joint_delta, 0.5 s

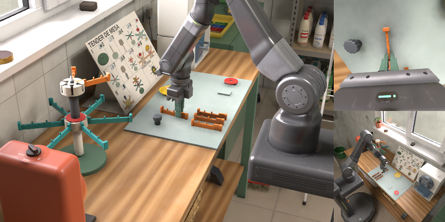R joints 11 49 100 0 30 -1, 478 -146 26, 0 0 -100, -16 -99 0, 5. Torso joints 537. Base. Camera 2 1255 859, 31 -82 -49, -94 -35 1

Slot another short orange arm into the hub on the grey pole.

R500448499501554499495 B500500500
